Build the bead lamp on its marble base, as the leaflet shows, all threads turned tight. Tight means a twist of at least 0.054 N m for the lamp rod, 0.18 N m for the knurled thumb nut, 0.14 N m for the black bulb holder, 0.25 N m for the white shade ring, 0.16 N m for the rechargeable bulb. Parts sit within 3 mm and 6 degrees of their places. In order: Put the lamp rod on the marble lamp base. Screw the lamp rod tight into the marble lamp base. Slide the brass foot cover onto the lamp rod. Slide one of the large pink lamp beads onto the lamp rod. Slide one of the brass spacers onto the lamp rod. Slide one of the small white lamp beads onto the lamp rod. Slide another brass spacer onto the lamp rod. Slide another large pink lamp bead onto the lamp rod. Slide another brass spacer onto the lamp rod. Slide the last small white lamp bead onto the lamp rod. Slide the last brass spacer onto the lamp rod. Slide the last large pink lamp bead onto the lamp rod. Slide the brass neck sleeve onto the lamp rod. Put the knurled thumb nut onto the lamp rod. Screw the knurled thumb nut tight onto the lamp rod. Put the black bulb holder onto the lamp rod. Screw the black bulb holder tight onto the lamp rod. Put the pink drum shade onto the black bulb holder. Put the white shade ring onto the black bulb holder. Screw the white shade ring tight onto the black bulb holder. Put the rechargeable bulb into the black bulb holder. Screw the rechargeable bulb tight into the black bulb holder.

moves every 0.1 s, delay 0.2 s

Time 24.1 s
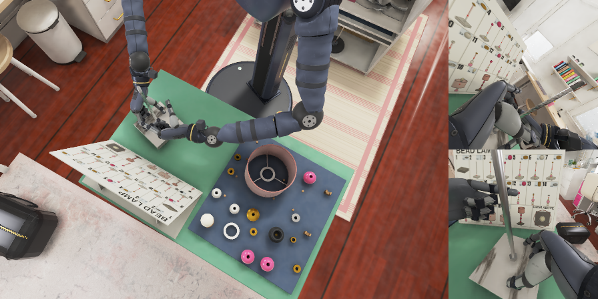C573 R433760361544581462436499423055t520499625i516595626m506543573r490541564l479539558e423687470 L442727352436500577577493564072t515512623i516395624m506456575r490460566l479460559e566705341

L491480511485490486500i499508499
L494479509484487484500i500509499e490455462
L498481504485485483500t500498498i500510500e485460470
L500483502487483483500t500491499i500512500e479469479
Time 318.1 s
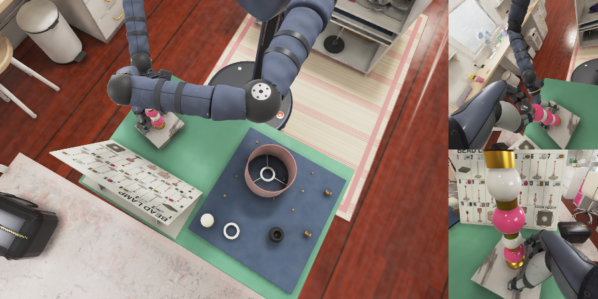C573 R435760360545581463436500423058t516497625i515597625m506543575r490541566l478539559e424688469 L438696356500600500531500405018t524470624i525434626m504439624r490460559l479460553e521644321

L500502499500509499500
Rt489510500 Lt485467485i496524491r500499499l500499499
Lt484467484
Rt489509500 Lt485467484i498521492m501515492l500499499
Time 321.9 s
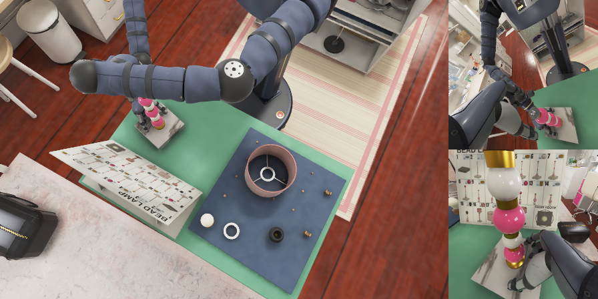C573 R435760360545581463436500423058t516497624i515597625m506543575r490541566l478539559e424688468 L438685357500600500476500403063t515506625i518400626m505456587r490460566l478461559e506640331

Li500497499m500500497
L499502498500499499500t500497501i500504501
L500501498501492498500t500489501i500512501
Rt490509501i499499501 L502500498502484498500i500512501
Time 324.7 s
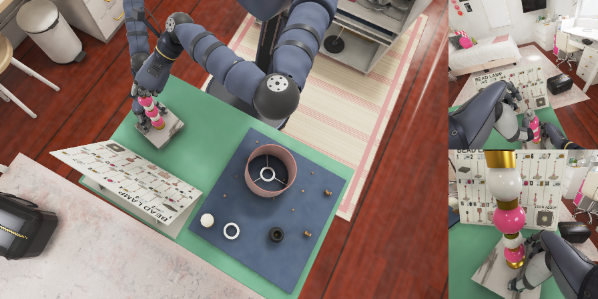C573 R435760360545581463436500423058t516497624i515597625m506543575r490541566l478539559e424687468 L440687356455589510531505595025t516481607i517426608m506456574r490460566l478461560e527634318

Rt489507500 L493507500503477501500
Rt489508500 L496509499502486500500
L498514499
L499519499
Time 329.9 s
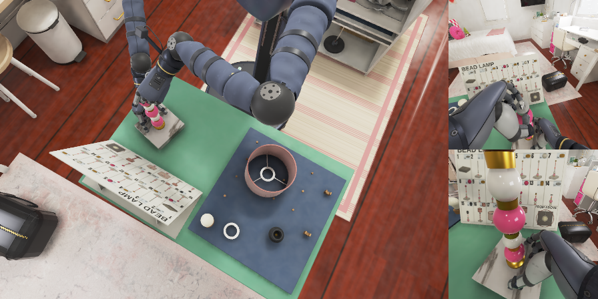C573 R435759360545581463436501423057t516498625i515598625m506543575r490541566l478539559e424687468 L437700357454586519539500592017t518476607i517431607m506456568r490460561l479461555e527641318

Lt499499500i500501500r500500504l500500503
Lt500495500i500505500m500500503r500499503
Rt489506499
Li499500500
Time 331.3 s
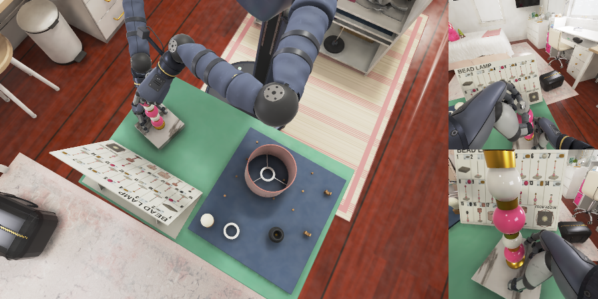C573 R435760360545581463436500423059t516497624i515597625m506543575r490541566l478539559e424687468 L438700357455587523547501588012t519472606i517434607m507457568r490460560l479460555e530641317

Ri498498501 L499502498500519499500
Ri499498501 L498502498500514500500
L498502499500507501500t499485492i503514494m500499499r499499499l500499498
hold
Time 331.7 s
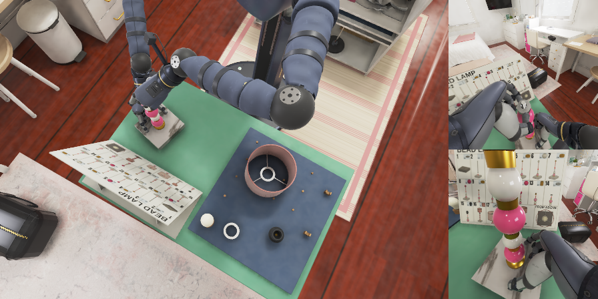C573 R435760360545581463436500423058t516497625i515597625m506543575r490541566l478539559e424687468 L438701356464587534569500572012t519472607i518434607m507457564r490459557l479460553e537638315

Rt490507500
Lm500499499r500498499
L498501500501505499500t497483490i502516493
L497501501501511499500
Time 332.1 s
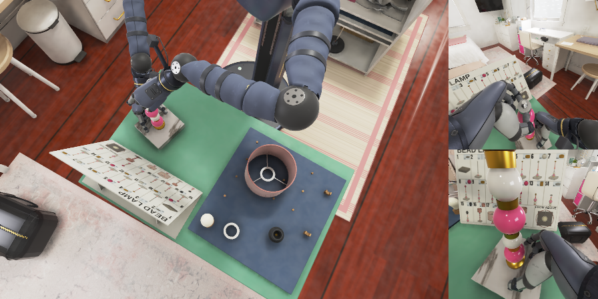C573 R435760360545581463436500423058t516497625i515597625m506543575r490541566l478539559e424687468 L438701356465587536573501568013t520472607i518434607m507456563r490458556l478459551e538638315

Rt490508500 L497502501500515500500t498482490e503487500
L497502501500516500500
L497502501500512500500
L497502500500506500500
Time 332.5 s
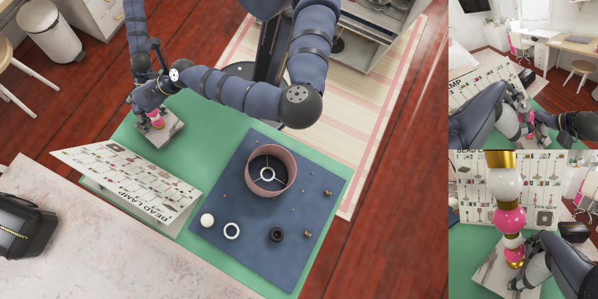C573 R435760360545581463436500423058t516497624i515597625m506543575r490541566l478539559e424687468 L438701356471587541582500557013t519472607i517434607m506455562r490457556l478459551e539636315

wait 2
L497501501t500481489i504519491
L497501502500501500500t500478487i504521489
L497500502t500477487
L496500503500502500500t500476486i504523488
L496500503500505500500i504523488
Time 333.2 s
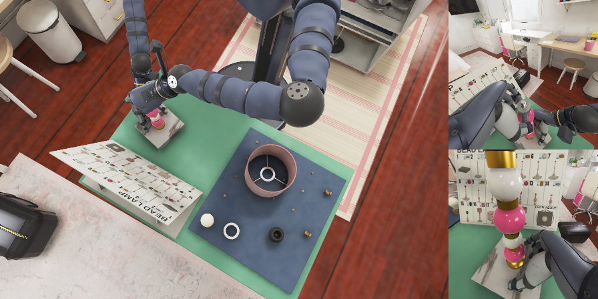C573 R435760360545581463436500423058t516497625i515597625m506543575r490541566l478539559e424687468 L438701357475587543587500550012t519472607i518434607m506455562r490457556l478459551e539633315

L496500504500508500500
L496500504500509500500
L496500504500509500500
Ri499499500
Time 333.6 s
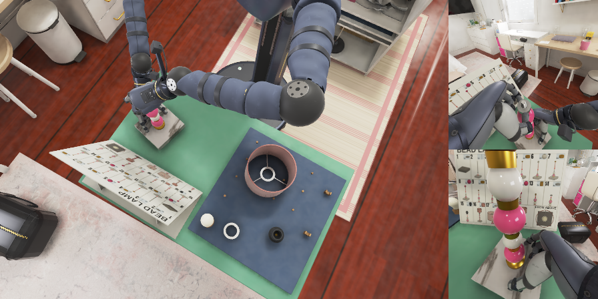C573 R435760360545581463436500423058t516497624i515597625m506543575r490541566l478539559e424687468 L438701357477587545589500545011t519471607i518435607m506455562r490457556l478459551e539632315

L496500504500503500500
Rt490509500 L497500504
hold
Rt490509501i499500501 Lt500481489i504517492
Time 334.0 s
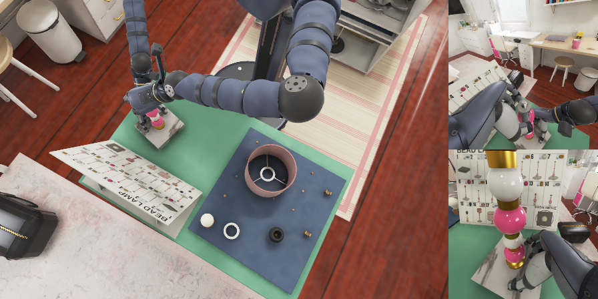C573 R435759360545581463436500423058t516497624i515597625m506543575r490541566l478539559e424687469 L438701357480586546592500539011t519471608i518435607m506455562r490457556l478459551e538629316

L497502502t500493497i501507498
L498502500t500501500i499500500
Rt490508500i500498500 Lt500503500i496499499
L500502502t501504501i498497500
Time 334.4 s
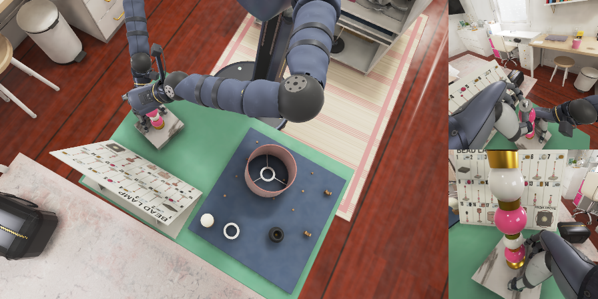C573 R434759360545581463436500423058t516498625i514598626m506543575r490541566l478539559e424687469 L438701356480587546592500539011t518471607i522435608m506455562r490457556l478459551e538629316

Rt490507499i500497499 Lt500505501i499497499
Rt490506499 L500502499t499508500i499493500m500501505r500502504l500501504
Rt490505499i500495500 L501497495i499492500m500502507r500501504l500501503
L502490491i499494500m500501508r500502507l501502506
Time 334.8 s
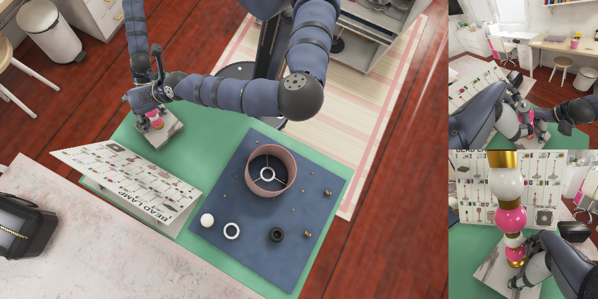C573 R434760360545581463436501423058t517499625i515600625m506543575r490541566l478539559e424687468 L438701357481586546593500538017t518475608i517431608m506455562r490457556l478459551e538629316

Rt489505500i500494501 L504483487t499501499i500499500m500500506r500501504l500501503e514491499
L505481485m500500505r500500503
Ri499494502 L505483487i500502500r500500502l500500502
L502487490r500501503
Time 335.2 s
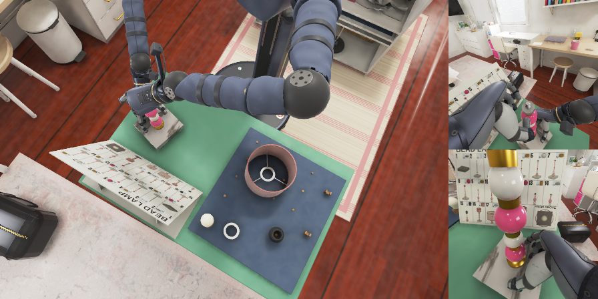C573 R434760360545581463436501423058t517498625i516599624m506543575r490541566l478539559e424687468 L439695353481587546593500538026t517481607i516424607m507456572r490459563l478461556e543625315

L500495495r500501503
Rt489505499i499495501 L499500498l501500502
Rt489504499
hold
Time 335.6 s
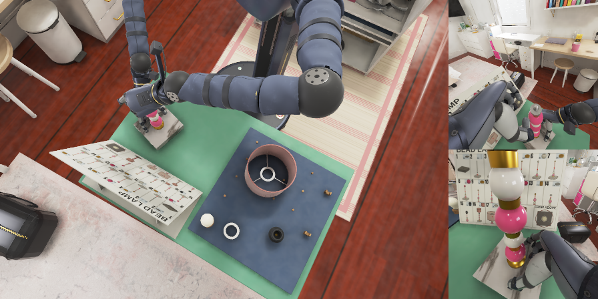C573 R434760360545581463436500423057t517498625i515598625m506543575r490541566l478539559e424687468 L441689350481587546593500538025t516481607i516425607m506457574r490460565l478461558e545623315

hold
Ri500494501 Lt501501504i500497506m499500505
Rt489505500 Lt502508513i501487515m499495523
Lt501519517i503476517m498472544
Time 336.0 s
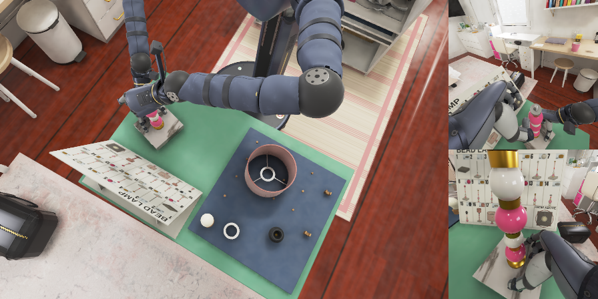C573 R434760360545581463436500423058t517498624i515598625m506543575r490541566l478539559e424688468 L441689350481587546593500538025t516481607i516425608m506457574r490460566l479461560e545623315

Lt498527512i505475510m499448544
Ri499495501 Lt498522504i505487502m500449526
Rt488506500 Lt498512499i505494499m503463507
Lt499505499i503497499m502482500
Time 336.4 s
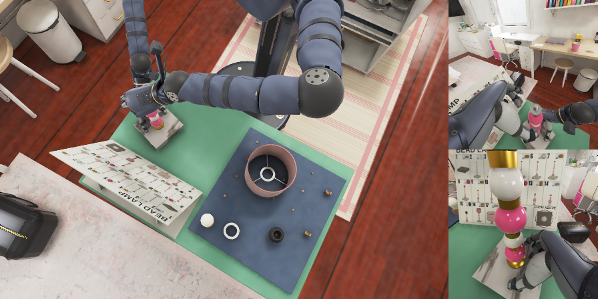C573 R434760360545581463436500423058t517498625i515597625m506543575r490541566l478539559e424688468 L441689350481587546593500538080t516504625i520398625m504421623r490460566l479461560e545623315

hold
hold
Rt488505499
hold
Rt488504499 Lt500498501i500501500m500501500
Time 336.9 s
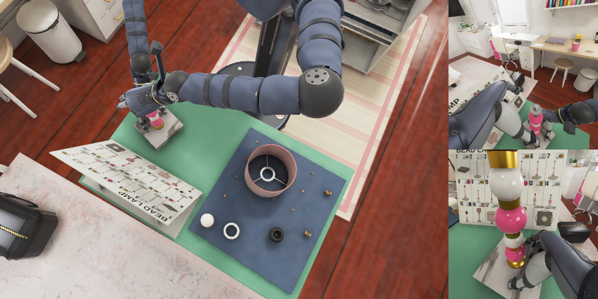C573 R434760360545581463436500423058t516498625i515597626m506543575r490541566l478539559e424687468 L441689350481587546593500538096t515512623i523396625m506394625r490460566l479461560e545623315

L504505494500498499500t500486501i500509500m500509500
L512509487499494499500t500483501i500511500m500512500
Ri499495500 L524513478498490498500t500487501m500512500e528510495
L533517470497486496500i501509499m500512500e538516494
L540521464496483495500i501512500m500512500e540514497
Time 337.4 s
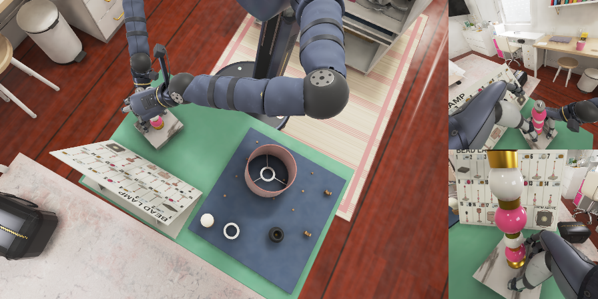C573 R434760360545581462436500423058t516498625i515597626m506543575r490541566l478539559e424688468 L444691346479587544590500543080t515500624i523407626m506404625r490460566l479461560e548624315

L542522462495482495500t500500498i500511500m500512500
L543523461495482495500t500494499i500506500m500505500
L543523461496481495500t500491500m500504500
L543523461496481495500t500501500i500501500
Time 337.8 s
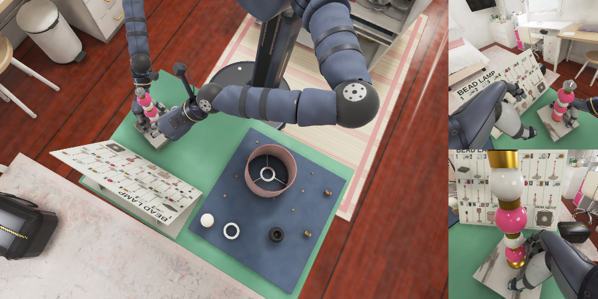C573 R434760360545581463436500423058t516498624i515597625m506543575r490541566l478539559e424687468 L462699331475591533577498564062t515495625i524419625m506418625r490460566l479461560e565630313

L543523461496481495500t500490500i499507500m500508499r500500498l500500499
L543523462496482494500t500497500i500501500m500501500r500499500l500501500
Ri499494502 L543523461497482494500i500499500r500500501l500501500
Rt488505500i500494502 L542523461497481494500t500500499r500500501l500500501
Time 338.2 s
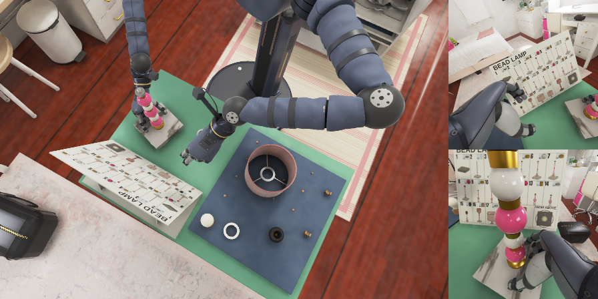C573 R434760360545581463436500423058t516498624i515597625m506543575r490541566l478539559e424687468 L481709314474594520555498583049t515488625i523424625m506423625r490460565l479461559e581637316

L542523461497481494500
L542523460498481493500
L542523460499481493500
Rt488504499 L542523461499482493500
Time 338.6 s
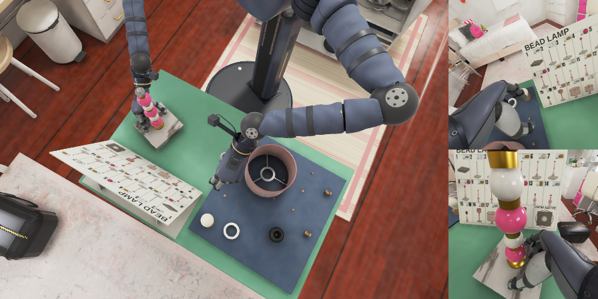C573 R434760360545581463436500423057t516498625i515597626m506543575r490541566l478539559e424687468 L500718297478597509530498595050t515486624i524421625m506421625r490460566l478461560e592642319

L542523460499482493500
Rt488503499i499496500 L542522460499481493500
L542523460500481493500
L542523460500481493500
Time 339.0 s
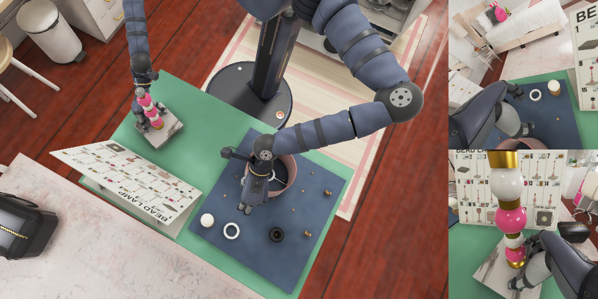C573 R434760360545581463436500423058t516498625i515597626m506543575r490541566l478539559e424688468 L521728278487599503499497600050t515486624i524421625m506421625r490460566l478461560e596644321

Rt488503499 L541522460499481493500
L538521463499482494500
Rt488502499 L535521467500484494500
L524521476500489495500
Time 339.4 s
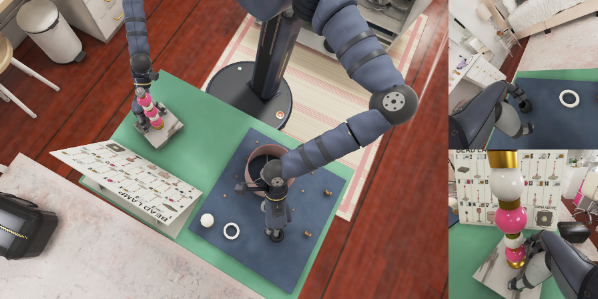C573 R434760360545581463436500423058t516497625i515597625m506543575r490541566l478539559e424687468 L538735263495600500474498597050t515486624i524421625m506421625r490460566l478461560e594645320

L511523487
L503518495500498499500
Ri500497501 L500509499
hold
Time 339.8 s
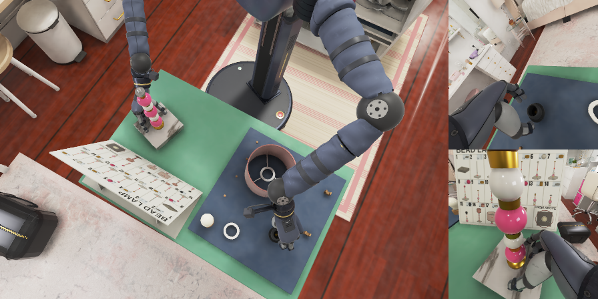C573 R434760359545581463436500423058t516497625i515596625m506543575r490541566l478539559e424688468 L547744255500600500462500592050t515486624i524421625m506421625r490460566l478461560e588647318

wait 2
Ri499497500
hold
Rt488501499
hold
L499502500
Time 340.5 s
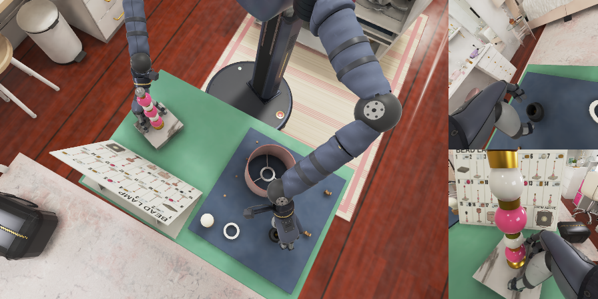C573 R434760360545581463436500423058t516497625i515597625m506543575r490541566l478539559e424688468 L547745255500600500461500592050t515486624i524421625m506421625r490460566l478461560e587648317

Ri499498500
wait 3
Rt488500499
Ri499498501
Rt488500498
hold
Rt488499498
L499503498
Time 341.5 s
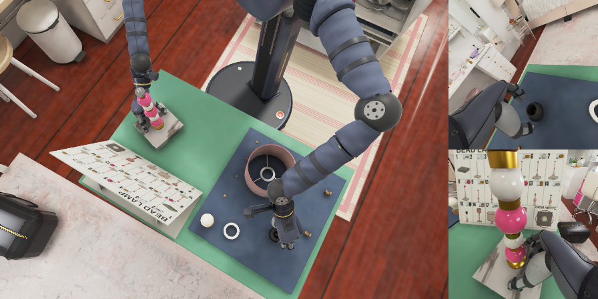C573 R434759359545581463436500423058t516497625i515597626m506543575r490541566l478539559e424687468 L547745255500600500461500592050t515486624i524421625m506421625r490460566l478461560e587648317

L500510496
L501517495
Rt488500499 L501521496
Ri499499500 L500520496
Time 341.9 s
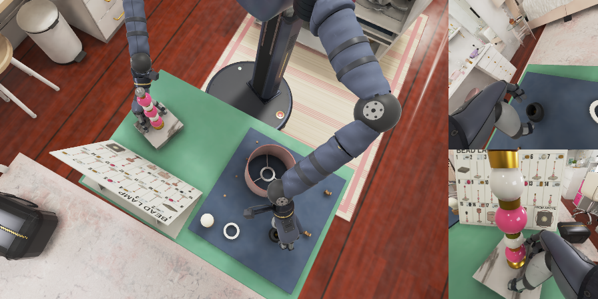C573 R434760359545581462436500423058t516497624i515597626m506543575r490541566l478539559e424688468 L547747254500600500461500592050t515486624i524421625m506421625r490460566l478461560e585649317

Ri500500499 L499519497
L499516498
Rt488501499 L499511499
hold
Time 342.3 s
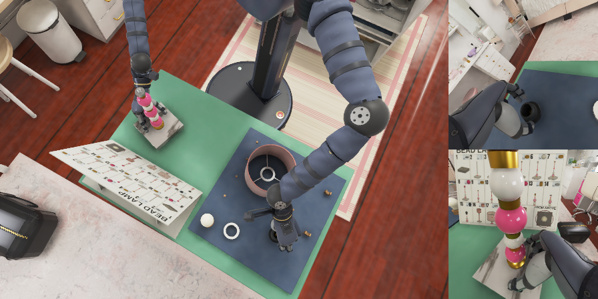C573 R434760359545581462436500423058t516497624i515597626m506543575r490541566l478539559e424688468 L548754253500600500461500592050t515486624i524421625m506421625r490460566l478461560e581652316

L499502500
Ri499499501
hold
hold
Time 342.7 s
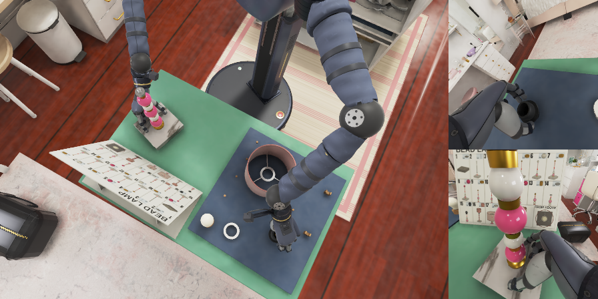C573 R434760360545581463436501423058t516498625i515597625m506543575r490541566l478539559e424687468 L548756253500600500461500592050t515486624i524421625m506421625r490460566l478461560e580653316

L499501499t500495500i500504500m500504500
Li500505500m500505500
Lt500495500i500505500m500505500
Lt500496500i500505500m500505500
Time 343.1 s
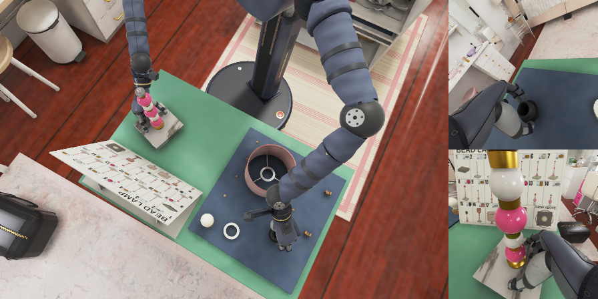C573 R434760360545581463436500423058t516498625i515597626m506543575r490541566l478539559e424688468 L548756253500600500461500592049t515485624i524422625m506422625r490460566l478461560e580653316

Lt500497500i500505500m500505500
Rt488500499 Lt500497500i500505500m500505500
Ri499500500 Lt500497500i500505500m500505500
Lt500501500i500505500m500500499
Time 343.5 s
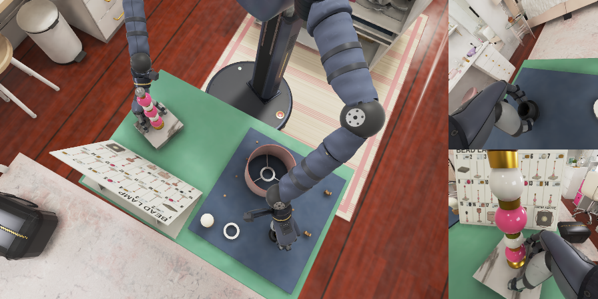C573 R434760360545581463436500423058t516498625i515597626m506543575r490541566l478539559e424688468 L548756253500600500461500592036t515480624i524428625m506428625r490460566l478461560e580653316

Lt500496500i500501500m500502499r500500499l500500499
L499500499t501488498i499504499m500505498r500500497l501500497
Rt488499498i499500499 L499490499t501482497i499505498m500508498
L497479501t501487497m500506498r500500497l501499497
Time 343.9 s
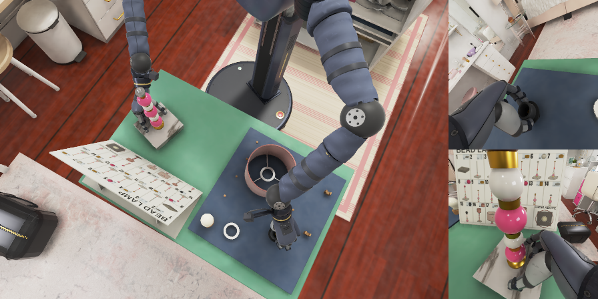C573 R434760360545581463436500423058t516498625i515597626m506543575r490541566l478539559e424687468 L548756253500600500461500592034t515480624i524431626m506430625r490460566l478461559e580653316

L489471510500499500500t501487497i499507498m500508498r500500497l501500497
L478468520500497500500t501486497i499508498r500500497l501500498
Ri499500500 L468470530500495500500t501484496i499509498m500509497r500500497l500500498
L461473537500494500500t501482496i499510498m500510497r500500497l500500498
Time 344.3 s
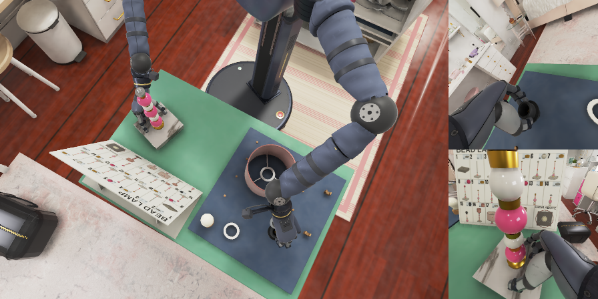C573 R434760359545581463436500423058t516497624i515597625m506543575r490541566l478539559e424687468 L545745256499600500460500592032t515478624i524431625m506431625r490460562l479461556e585649317

L458475540500493499500l500500498
Rt488500499 L458475540501493499500r500499497l500499498
L458475540501493500500t501481496
Rt489500500 L458475540501494500500e472494492
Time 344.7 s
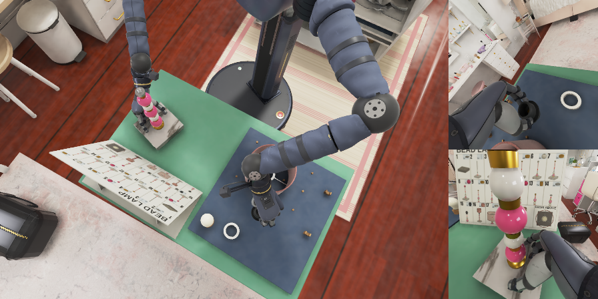C573 R434760360545581463436500423058t516497624i515597625m506543575r490541566l478539559e424687468 L529733272500600499452501588031t515478624i524432625m507432625r490460559l479461553e585647317

L458475540501494499500
Rt489501499 L458475540501493499500t502481495r499499499l500499499
Rt488500499i499500501 L458475541501493500500
L458475540501493500500
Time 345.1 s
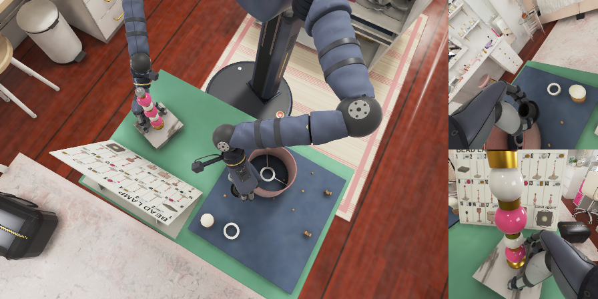C573 R434760359545581463436500423058t516498625i515597625m506543575r490541566l478539559e423687468 L510720292500600499443500582031t515478624i524432625m507431625r490459557l479459552e570645313

Rt488499498 L458475540501493500500m499510497r500498499e453491498
L457476540501493499500e449484502
Rt489498498 L457475541501494499500e444471507
Ri499501499 L457475541501494500500e443461513
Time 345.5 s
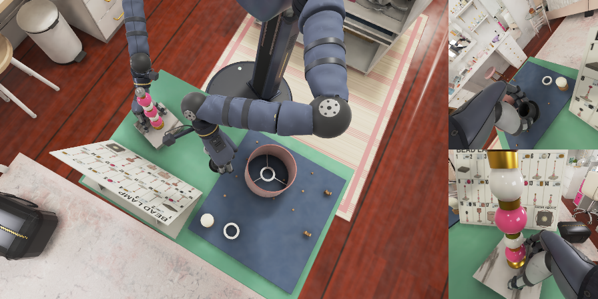C573 R434759360545581463436500423057t516498625i515597626m506543575r490541566l478539559e424687468 L495709307499600500435500576031t515478624i524432625m506431625r490457556l478459551e557643312

L458474540500493500500e445455520
Rt489498498 L459474539500493500500e445453528
Rt489498498 L459474539501493499500e449457533
L459474540501494500500e453463537
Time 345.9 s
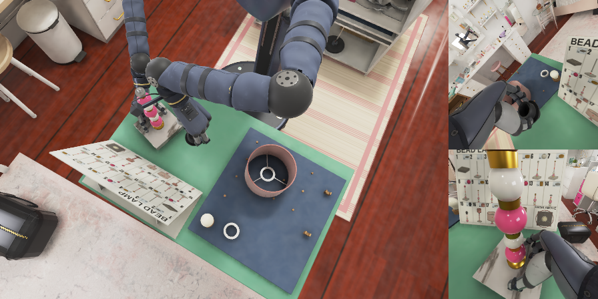C573 R434760359545581463436500423058t516497625i515597626m506543575r490541566l478539559e424687468 L475696327500600499427500569031t515478624i524432625m506432625r490457556l478459551e527624321

Rt489497498 L459475540501494500500e457468541
L459475539500493500500e460471546
Rt489497499 L458474539500493500500e463480545
L459475539501494500500e467491541
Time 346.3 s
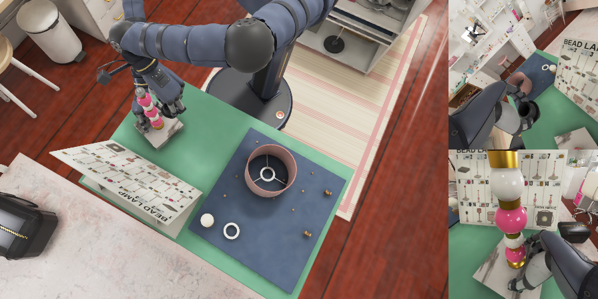C573 R434760359545581463436500423059t516497624i515597625m506543575r490541566l478539559e424687468 L460686342500600500422500562031t515478624i524432625m506432625r490457556l478459551e512613333

L463479535501495500500
L469485529500495500500e476508528
L480500518e484516513
Rt489496498 L491514507e492519500
